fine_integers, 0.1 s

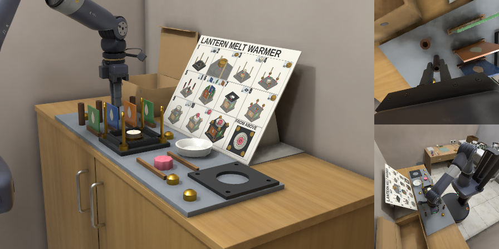R 547 208 68, 1 0 -100, -9 -100 0, 18. Base. Camera -37 -1075 414, 53 80 -29, 84 -55 1
54671,20807,6848,31340,-1383,113,1815,0,0,0

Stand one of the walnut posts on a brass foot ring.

54662,20828,7849,31329,-1383,97,1015,5,0,1
